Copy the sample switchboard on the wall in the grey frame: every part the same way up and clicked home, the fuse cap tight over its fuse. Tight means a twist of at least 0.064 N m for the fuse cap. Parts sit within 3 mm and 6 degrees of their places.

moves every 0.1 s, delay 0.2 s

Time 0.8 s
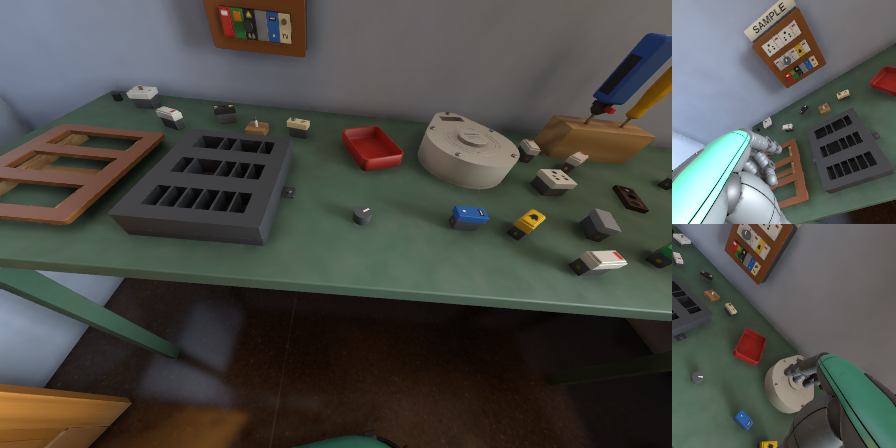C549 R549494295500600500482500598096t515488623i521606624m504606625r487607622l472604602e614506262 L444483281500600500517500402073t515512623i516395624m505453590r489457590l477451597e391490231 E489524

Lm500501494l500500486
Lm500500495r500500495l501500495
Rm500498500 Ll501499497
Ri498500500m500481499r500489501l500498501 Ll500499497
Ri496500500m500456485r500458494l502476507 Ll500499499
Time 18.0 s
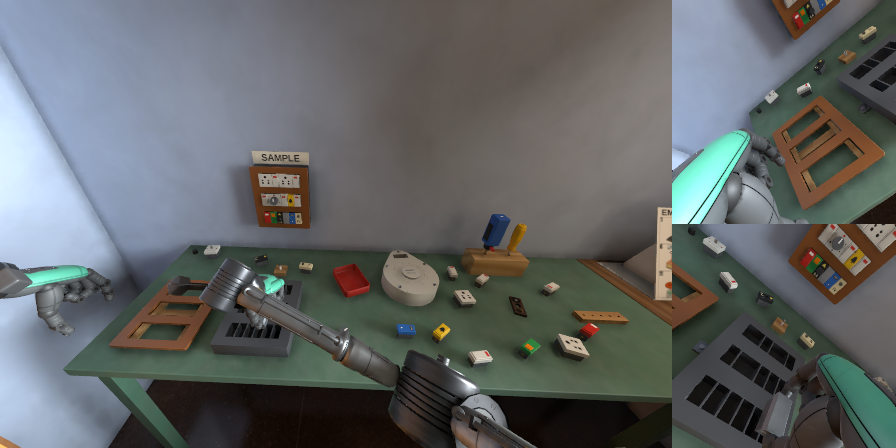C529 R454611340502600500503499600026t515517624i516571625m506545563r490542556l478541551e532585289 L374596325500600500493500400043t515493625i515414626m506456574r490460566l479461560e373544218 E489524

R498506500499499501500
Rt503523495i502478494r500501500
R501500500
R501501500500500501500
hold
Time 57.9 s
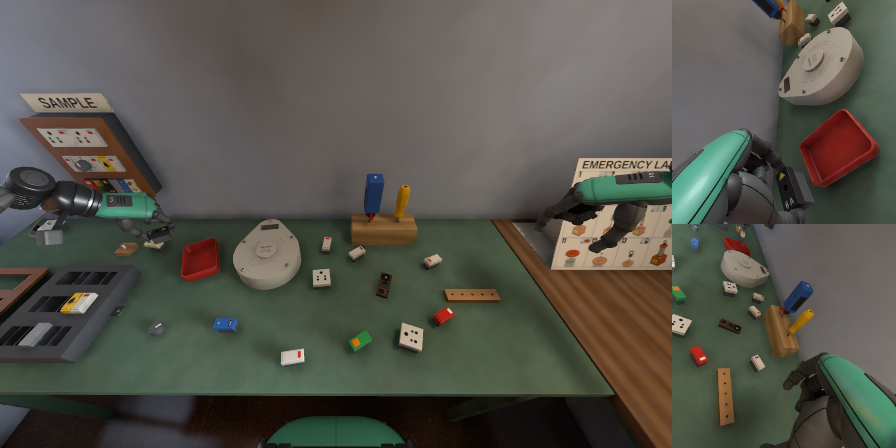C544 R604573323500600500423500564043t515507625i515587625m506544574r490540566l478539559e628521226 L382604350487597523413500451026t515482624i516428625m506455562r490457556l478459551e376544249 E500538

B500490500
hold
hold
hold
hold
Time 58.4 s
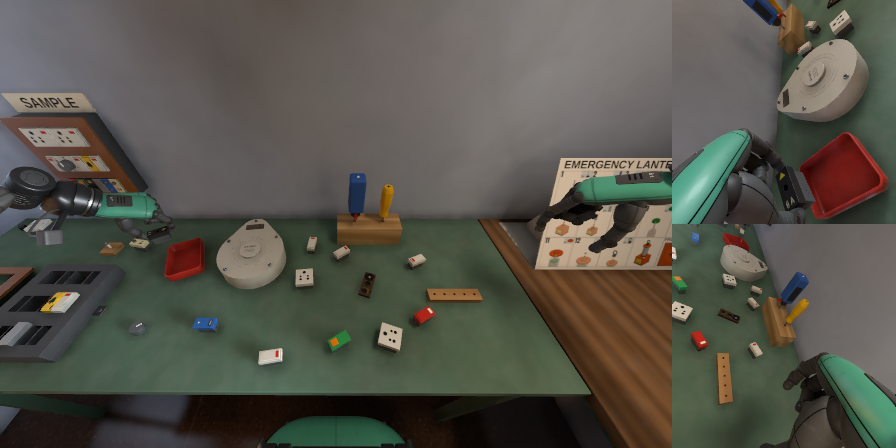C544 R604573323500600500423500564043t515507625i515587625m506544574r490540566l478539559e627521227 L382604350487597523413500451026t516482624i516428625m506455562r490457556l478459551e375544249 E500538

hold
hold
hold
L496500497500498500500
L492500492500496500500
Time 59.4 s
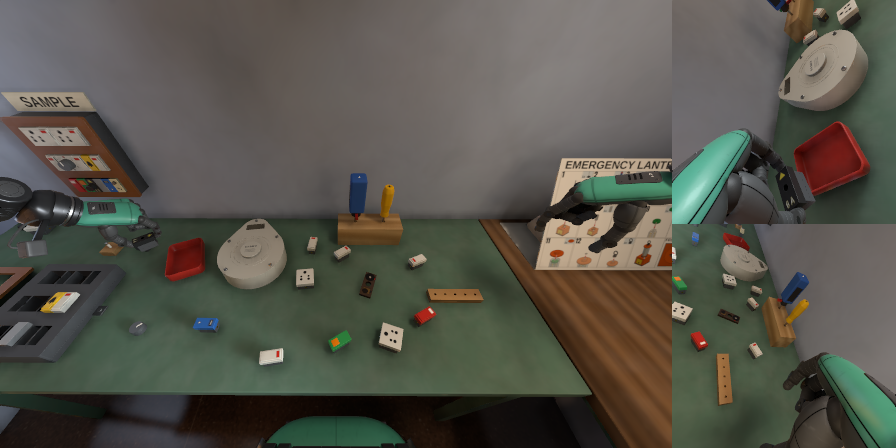C544 R604573323500600500423500564043t515507625i515587625m506544574r490540566l478539559e627521226 L372604340483596520423500436026t516482624i516428625m506455562r490457556l478459551e371537235 E500538

L451501453499473500500
L451500454499473500500
L451500453499474500500
L451500453499474500500
L453502455499475500500
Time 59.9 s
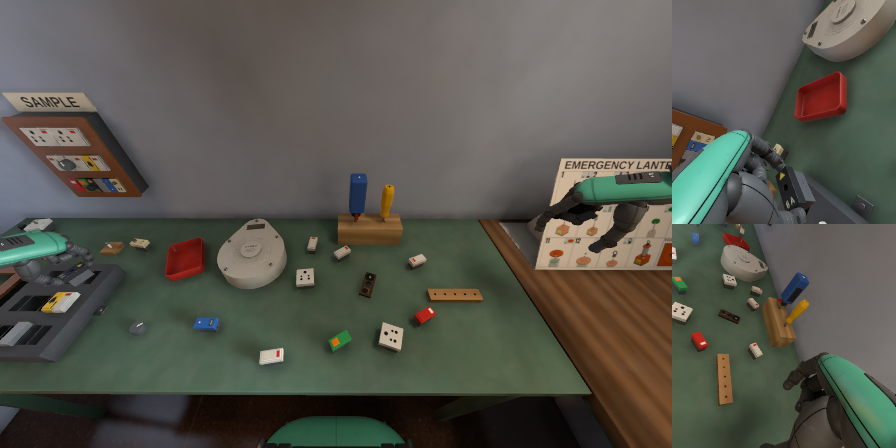C544 R604573323500600500423500564043t515507625i515587625m506544574r490540566l478539559e627521227 L346604315476597510462500407026t516482624i516428625m506455562r490457556l478459551e373523216 E500538

L460509463500478501500
L470516472500484501500
L483516484499491500500
L493512494499496500500
L499507499
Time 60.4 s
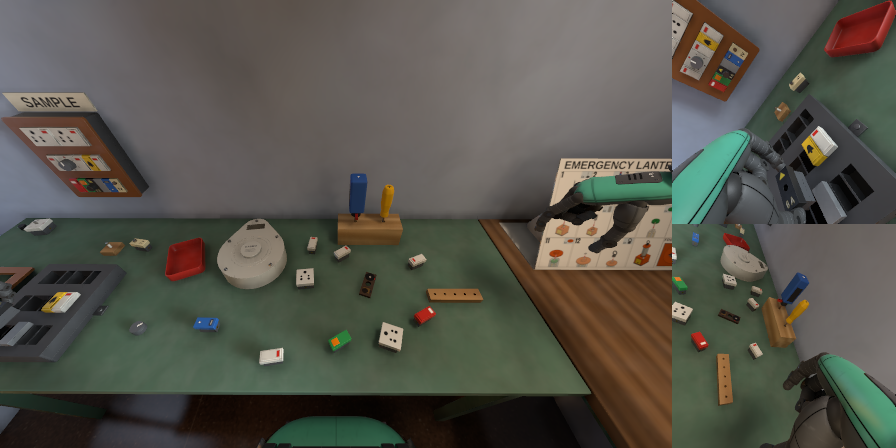C544 R604573323500600500423500564043t515507625i515587625m506544574r490540566l478539559e627521227 L326608295474597501499500400026t516482624i516428625m506455562r490457556l478459551e374519211 E500538

hold
hold
hold
Lt500478495
L498501498
L496502495501501501500
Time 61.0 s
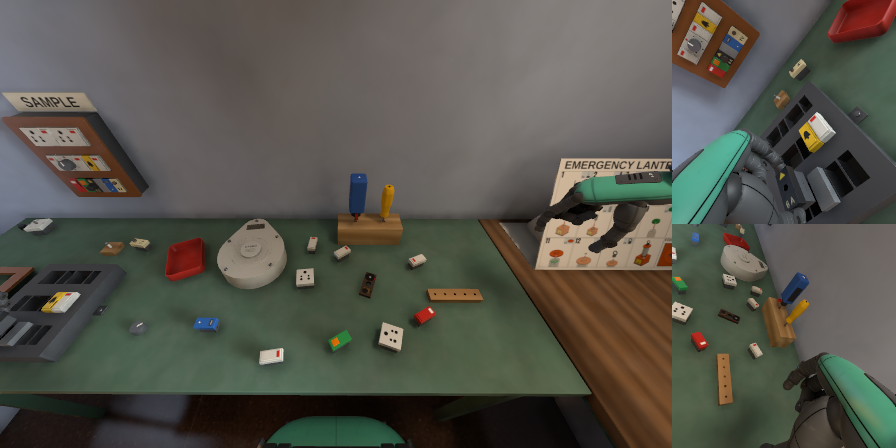C544 R604573323500600500423500564043t515507625i515587625m506544574r490540566l478539559e627521227 L326611294474597499501500400026t516482624i516428625m506455562r490457556l478459551e374519211 E500538

L496504495501502501500
L498506497
L500508499
L501508500
L501506500
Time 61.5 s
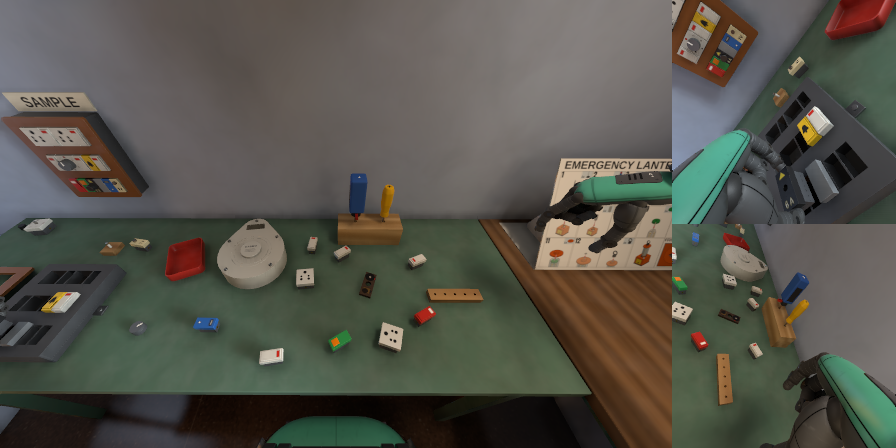C544 R604573323500600500423500564043t515507625i515587625m506544574r490540566l478539559e627521227 L324613292473596501499500400025t515482624i516428625m506455562r490457556l478459551e374522210 E500538

L500504501
L499504501
L500506500
L500505499t502478495
hold
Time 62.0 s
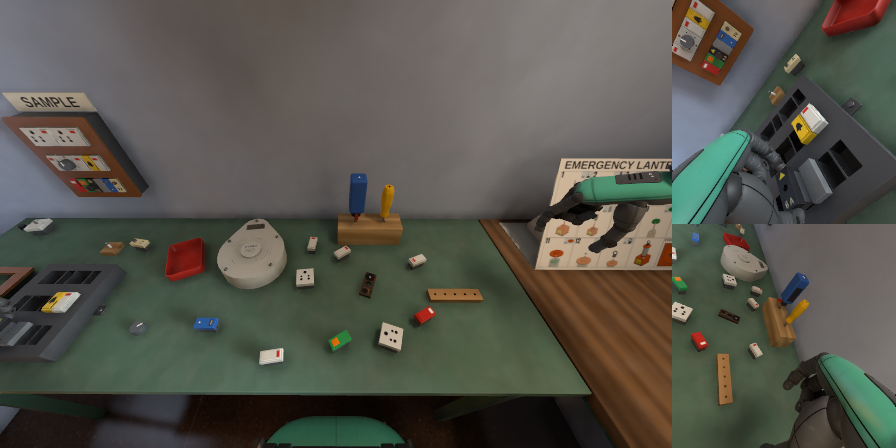C544 R604573323500600500423500564043t515507625i515587625m506544574r490540566l478539559e627521227 L324616293474596501499500400025t515482624i516428625m506455562r490457556l478459551e373523211 E500538

hold
hold
L500503500t501489499i501511498
L500505500t500501500i500501500
L500505500i500499500
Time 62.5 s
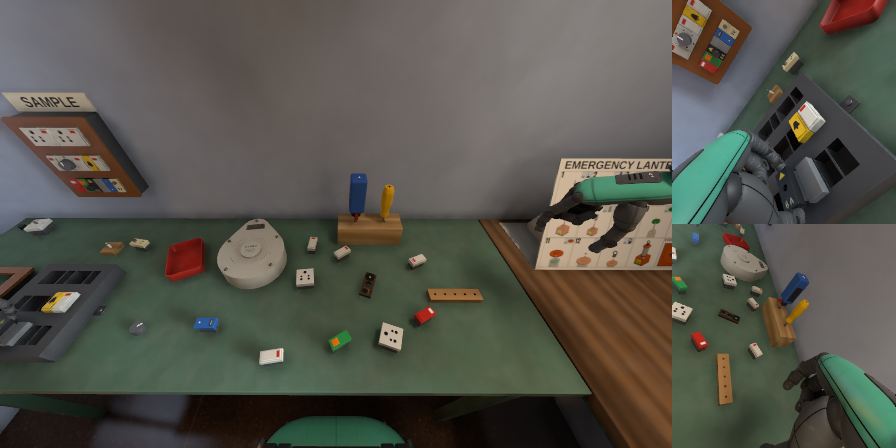C544 R604573323500600500423500564043t515507625i515587625m506544574r490540566l478539559e627521227 L324617292474596501499500400026t515482624i516428625m506455562r490457556l478459551e373524212 E500538

Lt500501500i500498500
L500497500t500502500i500498500
L500489502501500498500t500503500i500498500
L499483507503501494500t500506500i500494500m500501504r500501504l500500502
L499482512505501489500t500504500i500494500m500502507l500501503
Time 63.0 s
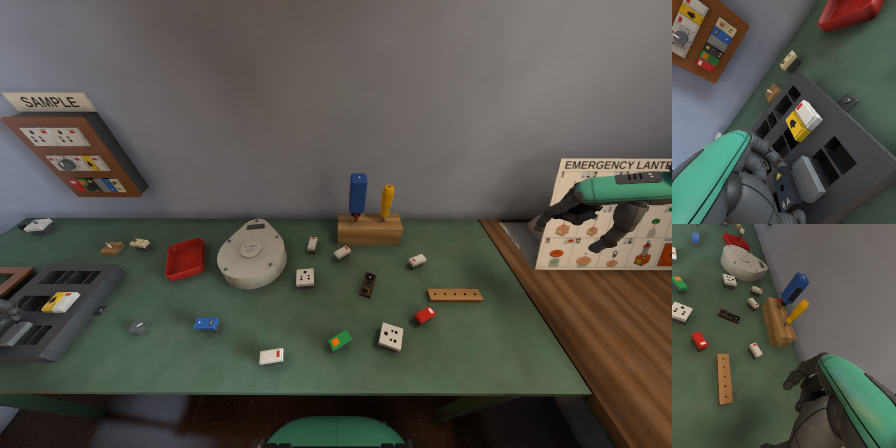C544 R605573323500600500423500564043t515507625i515587625m506544574r490540566l478539559e627521227 L324618292474596501499500400030t515485624i515425625m506455562r490457556l478459551e374524211 E500538

L499488517507501484500m500501508r500502507l501502506
L499494520509502482500m500500507
L498499516507501487500t501498500m500500505r500499503l500500503e497520512
L500503510504501494500t501491500r500500502l500500502e498513508
L500507503r500500502l500500502e499507504
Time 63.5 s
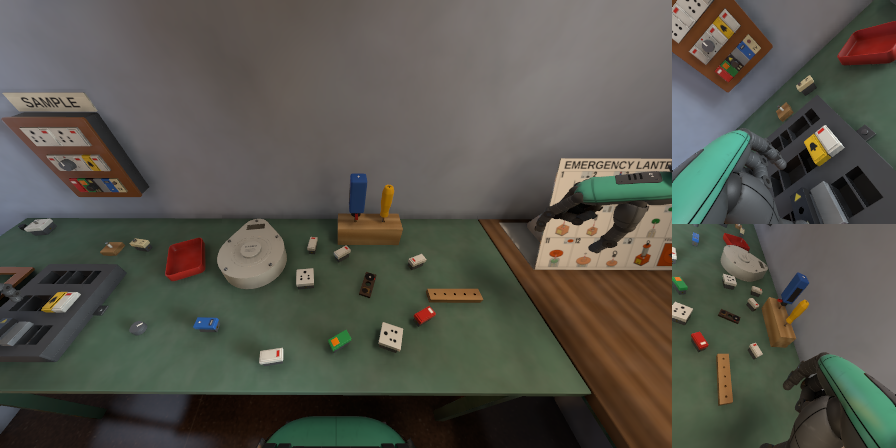C544 R604573323500600500423500564043t515507625i515587625m506544574r490540566l478539559e627521227 L324612300497599512498512401045t514498624i515419625m506456572r490459563l479461557e372532215 E500538

L500509500t500495500m500500501e500505501
L500512500r500501501e500506502
L499512500t501496501r500501501e499506502
L500512499e500505501
L500512500t501496501e499504501
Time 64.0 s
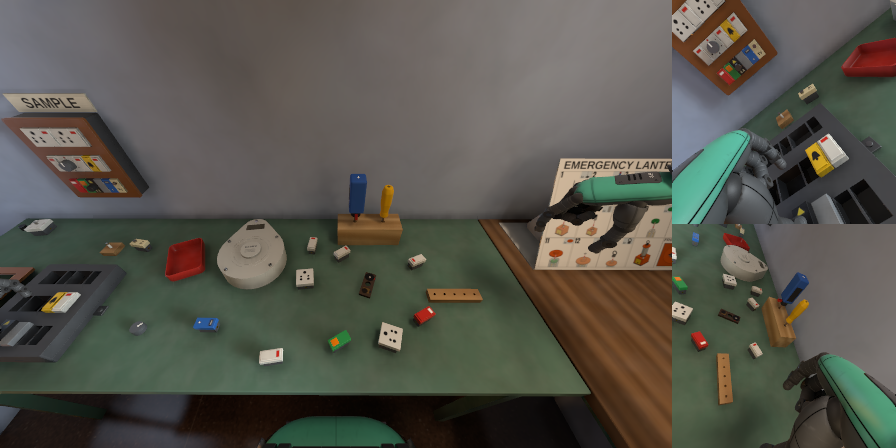C544 R604573323500600500423500564043t515507625i515587625m506544574r490540566l478539559e627521227 L324614302500599514498514401037t515490624i515419625m506457574r490459566l479460559e371535217 E500538

Lt501496500e500504501
L499507501
hold
hold
L500502500t500498500i500496500
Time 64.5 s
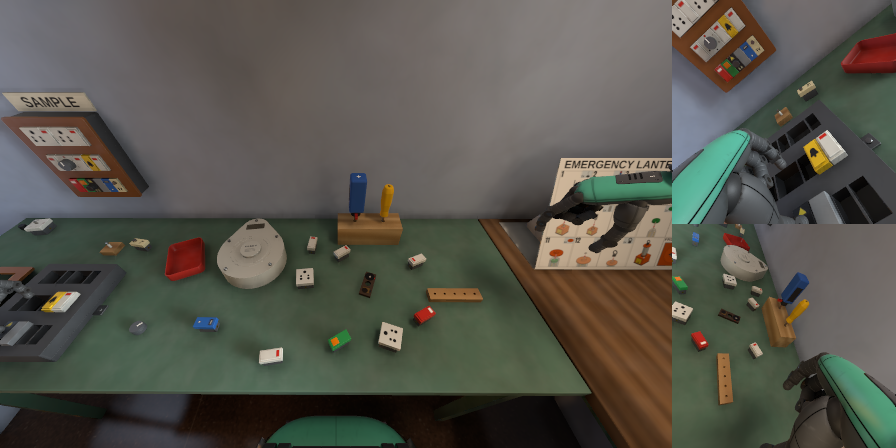C544 R604573323500600500423500564043t515507625i515587625m506544574r490540566l478539559e627521227 L324616301500599513498513401037t516489624i515419625m506457574r490460566l479460559e371536217 E500538

L501497500t499500500i500495500
L505487501t499501500
L511478501501501500500t500504500
L525481503500503500500
L540490507499506500500t500503500
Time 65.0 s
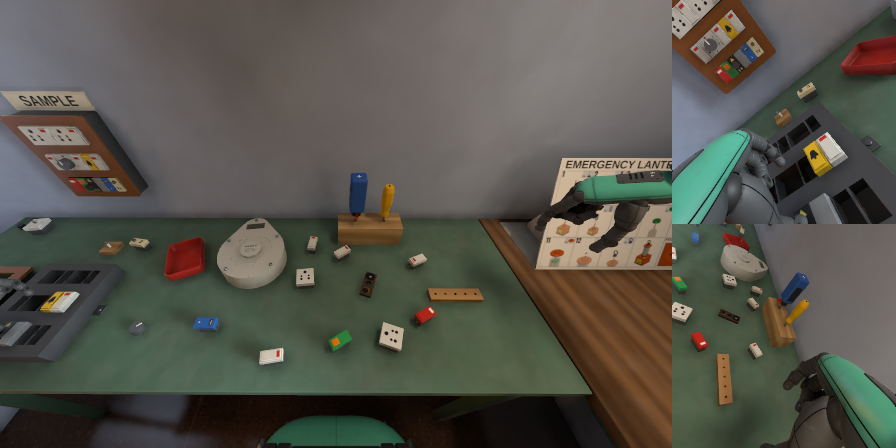C544 R605572323500600500423500564043t515507625i515587625m506544574r490540566l478539559e627521226 L326613301500599514498514401039t515489624i515414625m506457574r490460566l479460559e373534213 E500538

L553496510499508500500
L560499512499509500500
L563500511499509500500
L565500511499509500500
L565500510499509499500
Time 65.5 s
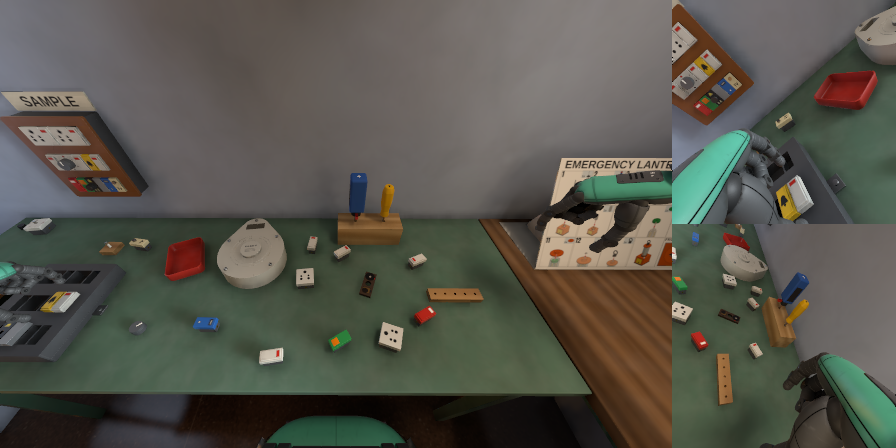C544 R604572323500600500423500564043t515507625i515587625m506544574r490540566l478539559e627521227 L350609306501599512486512402042t515493624i515414625m506457574r490460566l479460559e374529208 E500538

L565500510498509499500
L564500509498509500500
L564500509499509500500
L564500508499509500500
L564500507499509500500
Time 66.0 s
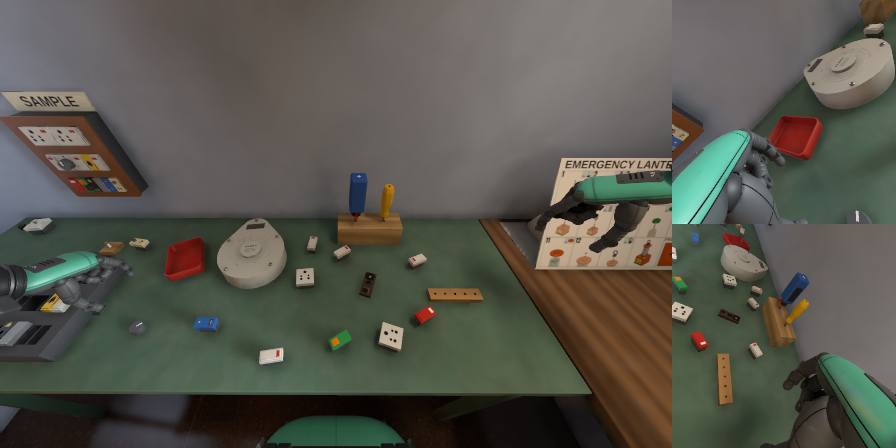C544 R604572323500600500423500564043t515507625i515587625m506544574r490540566l478539559e627521227 L384609312502600510470510405043t515493624i515414625m506457574r490460566l479460559e373525212 E500538

L564500506499509500500
L564500506499509500500
L564499505499509500500
L564499504499509500500
L564499502499509500500
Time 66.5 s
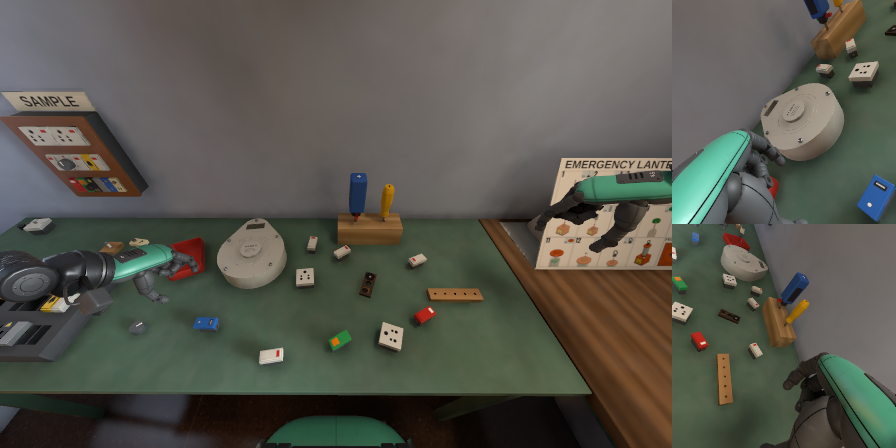C544 R604572323500600500423500564043t515507625i515587625m506544574r490540566l478539559e627521227 L421609317503600507453508412043t515493624i515414625m506457574r490460566l479460559e371530225 E500538

L564499502500509501500
L563499500500509501500e508527541
L564499499499509501500e511526544
L564499498499509501500
L564500497499509500500
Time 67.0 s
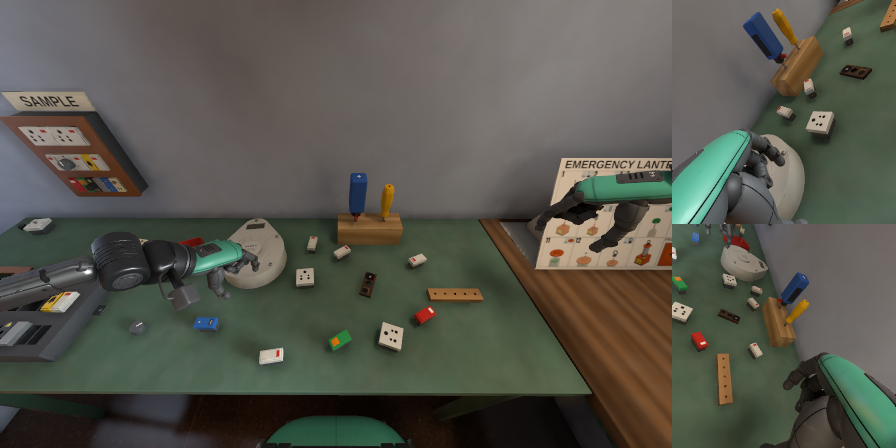C544 R604573323500600500423500564043t515507625i515587625m506544574r490540566l478539559e627521227 L451609318503600505441506420043t515493624i515414625m506457574r490460566l479460559e374544245 E500538

L563500496500509500500
L564500495500509501500
L564500494500509501500
L564499494499509501500e544518543
L564499493499510500500e547514540
